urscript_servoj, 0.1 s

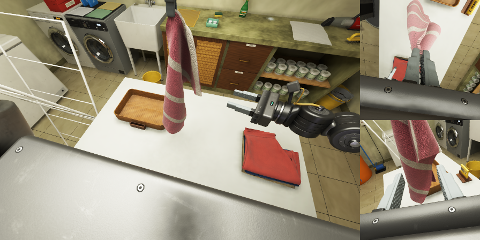R joints 88 57 -114 131 10 -2 -107, 457 -85 444, 30 94 -16, 95 -30 -1, 53. L joints 150 8 -128 85 -73 61 66, 494 140 662, 0 0 -100, 100 0 0, 4. Torso joints 909. Base. Head 15 58. Camera 117 17 790, 51 14 -85, 26 -97 0
servoj([1.5339, 0.9878, -1.9916, 2.2930, 0.1752, -0.0415, -1.8716]) # right
rq_move(132) # right
servoj([2.6213, 0.1313, -2.2279, 1.4835, -1.2803, 1.0681, 1.1483]) # left
rq_move(246) # left
set_torso([0.909])
set_base([0.000, 0.000, 0.0000])
set_head([0.2618, 1.0121])

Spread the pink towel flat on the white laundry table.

servoj([1.4699, 0.8748, -1.9642, 2.3394, 0.2159, -0.2897, -1.9023]) # right
rq_move(139) # right
servoj([2.6213, 0.1313, -2.2269, 1.4833, -1.2809, 1.0686, 1.1506]) # left
rq_move(255) # left
set_head([0.2605, 1.0127])
